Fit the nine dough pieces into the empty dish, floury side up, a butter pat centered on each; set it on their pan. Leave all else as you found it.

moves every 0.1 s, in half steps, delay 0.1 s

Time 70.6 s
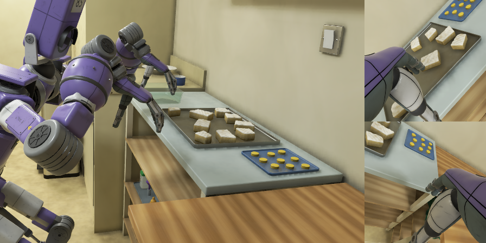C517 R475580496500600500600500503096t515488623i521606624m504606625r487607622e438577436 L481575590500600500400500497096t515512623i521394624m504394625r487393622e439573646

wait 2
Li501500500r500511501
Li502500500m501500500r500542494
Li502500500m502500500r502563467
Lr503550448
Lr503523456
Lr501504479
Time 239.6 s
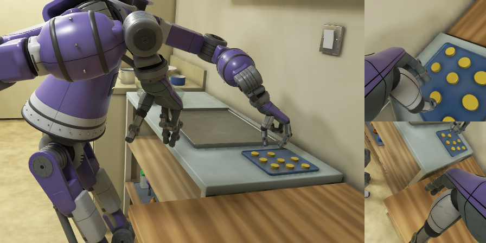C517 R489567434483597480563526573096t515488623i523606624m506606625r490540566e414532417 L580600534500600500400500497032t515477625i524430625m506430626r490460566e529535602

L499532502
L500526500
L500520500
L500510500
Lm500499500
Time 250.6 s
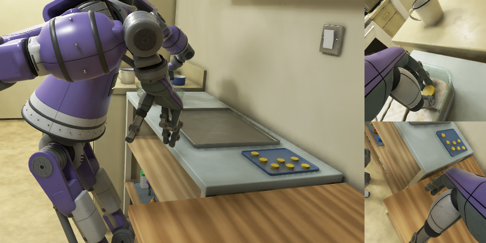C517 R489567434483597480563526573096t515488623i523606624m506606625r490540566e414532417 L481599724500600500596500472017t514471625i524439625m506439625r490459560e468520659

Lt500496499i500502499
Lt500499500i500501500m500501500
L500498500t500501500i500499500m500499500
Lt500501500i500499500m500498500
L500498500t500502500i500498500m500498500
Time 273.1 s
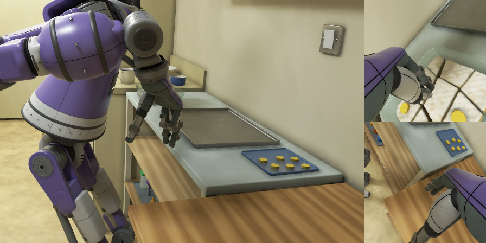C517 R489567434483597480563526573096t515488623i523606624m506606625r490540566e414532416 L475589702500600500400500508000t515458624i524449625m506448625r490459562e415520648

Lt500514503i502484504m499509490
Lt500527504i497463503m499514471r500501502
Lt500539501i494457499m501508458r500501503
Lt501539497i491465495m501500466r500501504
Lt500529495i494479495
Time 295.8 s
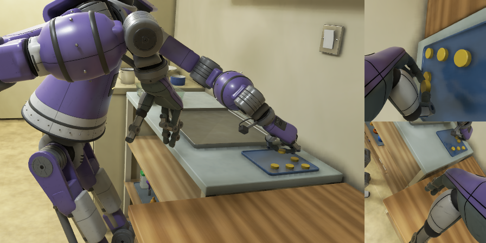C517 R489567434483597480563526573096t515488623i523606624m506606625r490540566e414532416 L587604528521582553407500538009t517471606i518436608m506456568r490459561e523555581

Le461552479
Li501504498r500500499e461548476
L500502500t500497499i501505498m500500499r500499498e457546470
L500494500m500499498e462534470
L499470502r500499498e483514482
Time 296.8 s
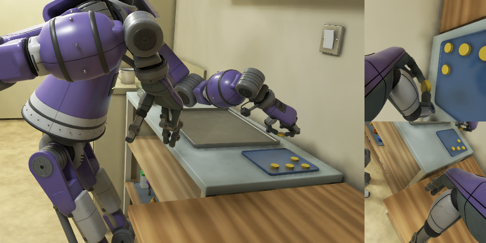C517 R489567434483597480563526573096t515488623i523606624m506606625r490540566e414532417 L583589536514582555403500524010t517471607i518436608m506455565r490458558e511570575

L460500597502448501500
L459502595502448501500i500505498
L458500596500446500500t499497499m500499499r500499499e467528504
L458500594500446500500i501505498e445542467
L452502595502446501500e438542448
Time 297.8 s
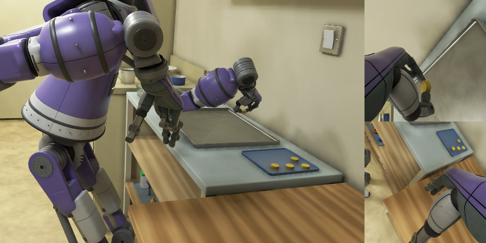C517 R489567434483597480563526573096t515488623i523606624m506606625r490540566e414532417 L557588588462582542425499434009t516471607i518437608m506455564r490458558e493583568

L443500592502448501500e493502489
L439500594502448501500e497500493
L435500592502450501500e502500501
L434500591502448501500e505500508
L431500592502448501500e510498515
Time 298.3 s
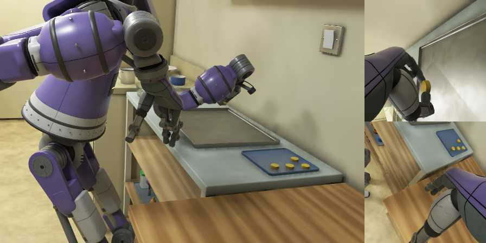C517 R489567434483597480563526573096t515488623i523606624m506606625r490540566e414532417 L541588609448582523459499409009t516471607i518437608m506455564r490458558e492583567

L428498592502448501500e513496522
L425500590503448499500e514496527
L423500589503450499500e517496534
L419500589502448501500e518494544
L416498589502448501500e519492554
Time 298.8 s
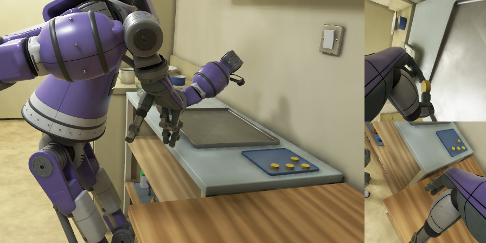C517 R489567434483597480563526573096t515488623i523606624m506606625r490540566e414532417 L519588635443582493511499401009t516471607i518437608m506455564r490458558e497582576

L414498588502450501500e517492561
L412500587502450501500e519488565
L409498585502448501500e533472557
L407498584503448499500e549454555
L407500584502450501500e554444565
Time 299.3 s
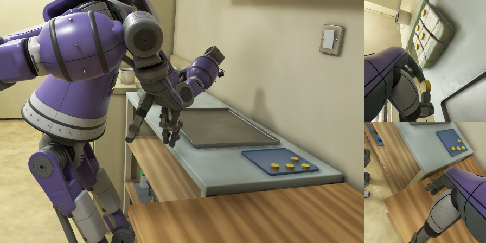C517 R489567434483597480563526573096t515488623i523606624m506606625r490540566e414532417 L498588655451582469553499415009t516471607i518437608m506455564r490458558e502578589

L408502580502452501500e547436582
L409510578502452501500e531432596
L412518576502454501500e500446605
L432520559502466501500e475472588
L453514539503478499500t501497498r500500499
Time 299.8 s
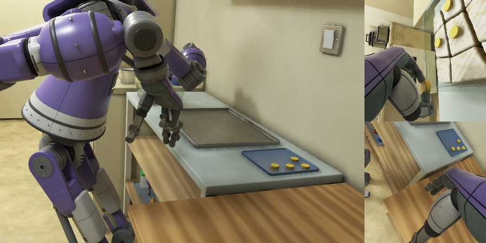C517 R489567434483597480563526573096t515488623i523606624m506606625r490540566e414532417 L472591677472581449587499451009t516471607i518437608m506455564r490458558e509561616

L476508521503488499500
Lt501498499i500504498
Lm500500501r500500501
Lt500499499i500503499m500500502r500501502
L499504502
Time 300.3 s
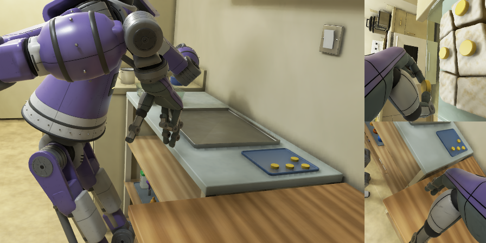C517 R489567434483597480563526573096t515488623i523606624m506606625r490540566e414532416 L468592680476582448591500458009t517471607i518437608m506455565r490458558e507560620

L501520503m500501502r500501502
L501536503
L501540503
L502536501
L500528500
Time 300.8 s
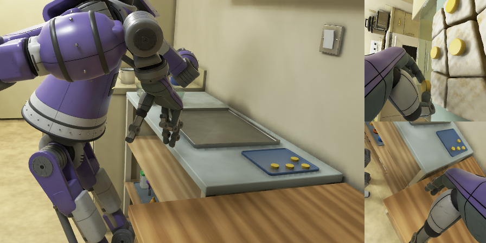C517 R489567434483597480563526573096t515488623i523606624m506606625r490540566e414532416 L468600681476582448590500457009t517471607i518437608m506456567r490459560e505562620

L500520500
hold
hold
L500506500500500500500
Li501504499
Li501503499
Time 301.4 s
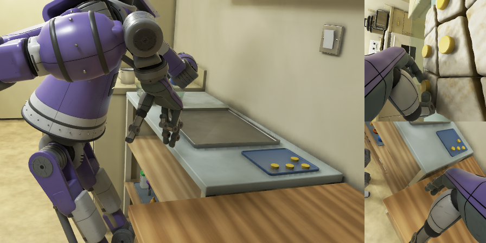C517 R489567434483597480563526573096t515488623i523606624m506606625r490540566e414532417 L468603681476582448591500458009t517471606i518436607m506456567r490459560e504563620

L500504500i500501500
Lt500501500i500499500
Lt500502500i500498500
Lt500503500i500498500
Lt500503500i499497500
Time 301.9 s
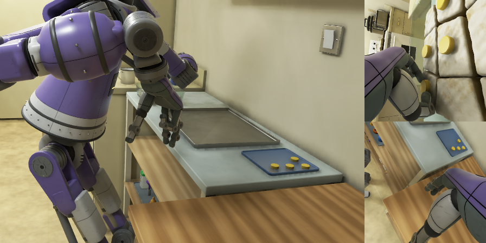C517 R489567434483597480563526573096t515488623i523606624m506606625r490540566e414532417 L468603681476582448591500457011t517472606i518435607m506456567r490459560e504563620

Lt500503500i499496501
Lt500503500
Lt500503501i499496502
Li499496502
L501500498i499496502
L501498498i499496502
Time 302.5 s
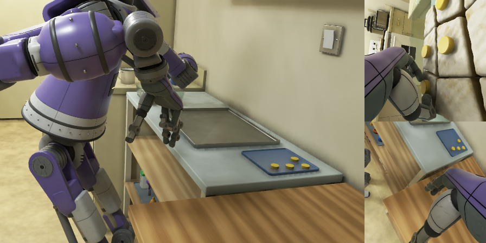C517 R489567434483597480563526573096t515488623i523606624m506606625r490540566e414532417 L468603681475582448590500457016t517475606i517433607m506456567r490459560e504563620

L499490497i499496502
L498464499
L505440491500504500500
L534434467500520500500t500499500i500499500
L567444440499534502500i500502499m500500503r500501503
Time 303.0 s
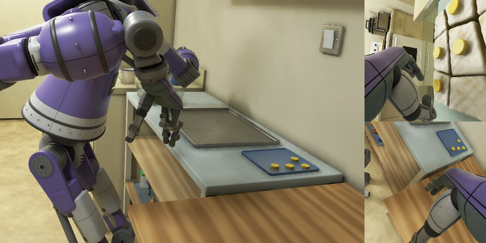C517 R489567434483596480563526573096t515488623i523606624m506606625r490540566e414532416 L471592678473582450588500452019t517476607i517429609m506456567r490459560e508562616

L587468422499544502500m500500505r500501504e550512378
L597490409497552501500m500500505r500501504e539514358
L599500405497554501500m500500504r500500503e519516353
L595500408499552502500r500500502e483530373
L592500409499552502500e451550398
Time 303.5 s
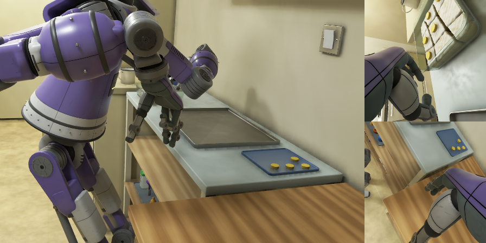C517 R489567434483596480563526573096t515488623i523606624m506606625r490540566e414532416 L495588655452582468557501418016t517475606i517431608m506457574r490460565e515567581

L594502405499554502500r500500501e435556419
L595502403497554501500e432550443
L593500404497552501500e436542466
L588502404499552502500e444536485
L589504402499554502500e453530497
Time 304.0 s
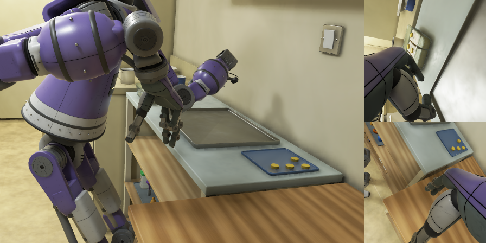C517 R489567434483596480563526573096t515488623i523606624m506606625r490540566e414532416 L519588631441581495509501400016t517475606i517431608m506457574r490460566e497579566

L587502403497552501500e470518496
L582502402497552501500e485506486
L581502404499552502500e491500483
L579502403499552502500e497498489
L580502401499554502500e505496496
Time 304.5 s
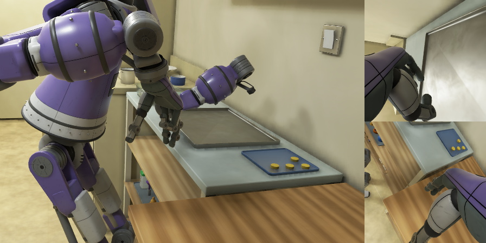C517 R489567434483597480563526573096t515488623i523606624m506606625r490540566e414532416 L542588605445580524460500408016t517475606i517431608m506457574r490460566e493581563

L578502402500552500500e510496503
L576500401498552499500e517492510
L571502405500552500500e523490516
L571502405500552500500e530486520
L569502404500554500500e538482523
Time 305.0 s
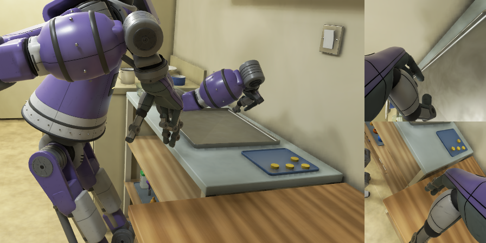C517 R489567434483596480563526573096t515488623i523606624m506606625r490540566e414532416 L563588578463579548421500438016t517475606i517431608m506457574r490460566e498579565

L570502402498554499500e546474525
L568502403498552499500e550468525
L567502405500552500500e552460522
L565504408499554502500e550456514
L565506408497554501500e545454503
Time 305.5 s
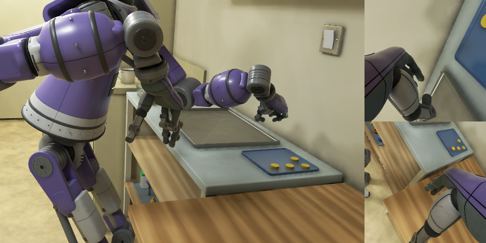C517 R489567434483597480563526573096t515488623i523606624m506606625r490540566e414532416 L582588551491578561401500485016t517475606i517431608m506457574r490460566e511569569

L562516409498552499500e539456498
L558544416498548499500e531464495
L548570431497540501500e525470494
L536570452497528501500e519474495
L524552475498516499500e513480498
